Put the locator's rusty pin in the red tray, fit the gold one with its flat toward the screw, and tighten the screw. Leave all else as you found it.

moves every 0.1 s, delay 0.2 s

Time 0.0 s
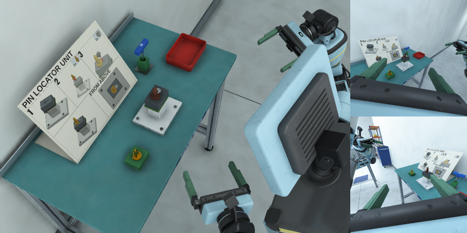C557 R571720445416518448445481581110e650780467 L514705339469520593595513529110e497753251

hold
R500498500 L500498500
R500494500e501494500 L501494500e501493498
R501488499e501488499 L501488500e503487497
R501482499e502482499 L501482499e503482496
R501478500e502478500 L500478499e503478497
R500473500500500501500e502473502 L500473500500500501500e502474499
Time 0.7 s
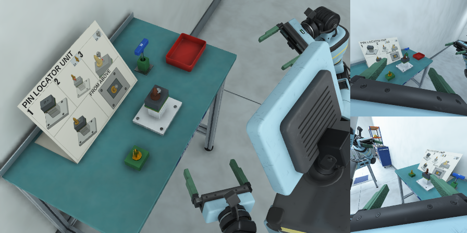C557 R571716445416518448445481581110e650777467 L515701339469520593595513529110e498750251

R500473500e502474502 L501473500e502475499
R501477500e501477501 L501477500e503478499
R501479500e501478500 L501479500e503480498
R500481500e501480499 L500480500e504481498
R500479500e501478499 L500479499e504480497
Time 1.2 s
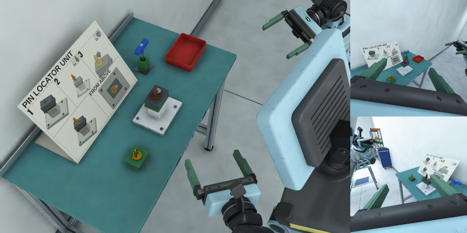C557 R572703445416517448445480581110e651764467 L515688339469519593595514529110e499737250

R500478500501500500500e501478499 L501478499e504479497
R501478499e501477499 L501478500e505479497
R501477499e502477498 L501477500501500501500e506478496
R500477500e503477498 L500477500e506479496
R500478500500500501500e503478497 L501477499e507478496
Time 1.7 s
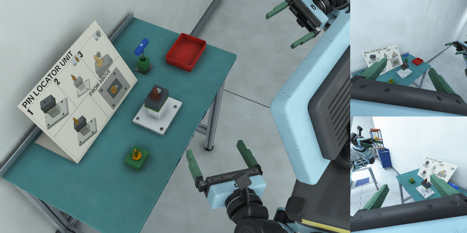C557 R572691445416518448445479581110e652752467 L515676339469519593595514529110e501725249

R501479500e503479497 L501478499e508478495
R501480500e502479497 L500480500e508480495
R500481500e503479497 L500482500e509482495
R499482500e504478496 L500482500e510482495
R499485501500500499500e505480495 L498484501500500499500e511484494
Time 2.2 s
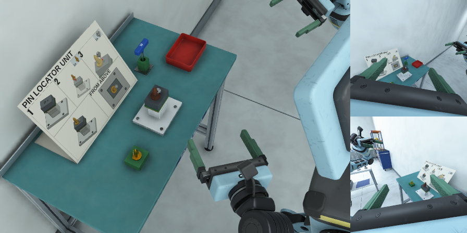C557 R572679445416517448445479581110e653740466 L516664338469519593595515529110e505714246

R498490501e505483493 L497490501e514488492
R497497501499500499500e504490494 L496497502499500499500e510495494
R497502501 L497502501499500499500
hold
R500498500500500500500
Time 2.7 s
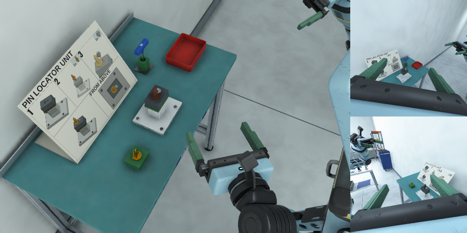C557 R571674445417518448445480581110e655731463 L514659339469520593595513528110e511707243

hold
L501498500
L500499500 B502499500
B510497501
R500499501 B523493501
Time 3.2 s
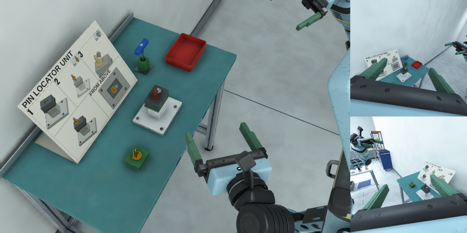C557 R571674445417518448445481581110e655731463 L514659339469520593595513528110e511708243

B535488502
B545484503
B553482503
B559481503
B560481504
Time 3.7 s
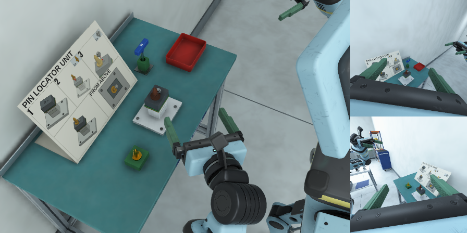C557 R555674459417518447444481581110e639731478 L499659353469520593595513529110e497708256

B559481504
B555481503
B549483503
B540486502
B530490502
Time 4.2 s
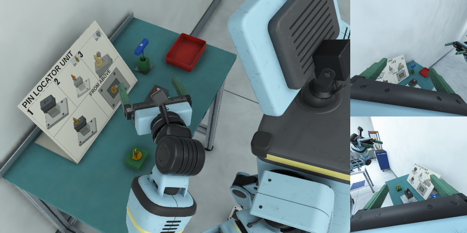C557 R531674479418518446443481580110e618731496 L477660372468520592594513530110e478708274

B518494501
hold
hold
hold
hold
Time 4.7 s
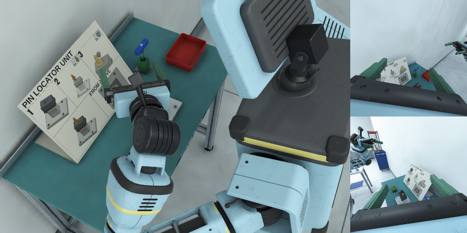C557 R522674487418518446443481580110e606731507 L468660380467520592594513531110e467708283

hold
hold
hold
hold
R495505500502499498460
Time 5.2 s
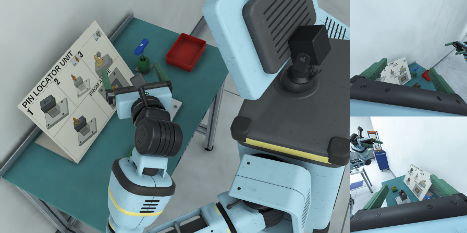C557 R523674487418518446443481580110e607731506 L468659379467520592594513531110e468708283

R488512501505499495500
R480520501508498491500
R475527501511497488500
R472531502513496486500e490472511
R471532503513496486500e477479509
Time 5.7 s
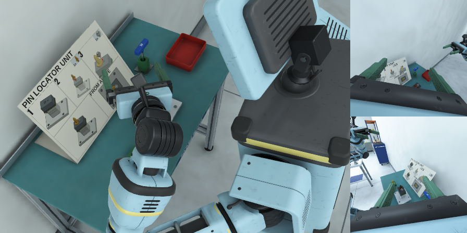C557 R516681487422530446439480577070e607726508 L468659379467520592594513531110e468708283

R470532504513496486500e468487506
R470532504513497486500
R470531503513497486500
R471531503513496486500 L500501500
R471530503514496486500
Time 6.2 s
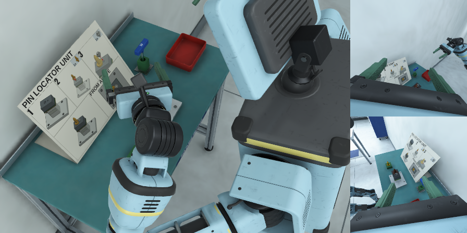C557 R500698489437561452429480567070e594716512 L468659379467520592594513531110e468707283

R471530504514497486500
R471530504513497486500
R472529504513497486500
R472529504514496486500e463487490
R472529504513496486500e466481490
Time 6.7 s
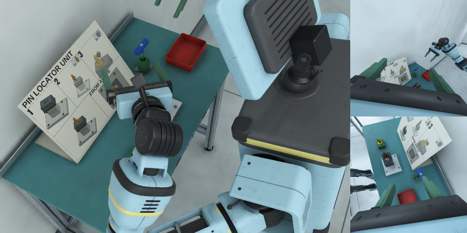C557 R485714491460585466419485557070e571714509 L468659379467520592594513531110e468708283

R471530505513497486500e466478487
R471529506514497487500e463481482
R472531505513497487500
R474535504512497488500
R480539503510497491500
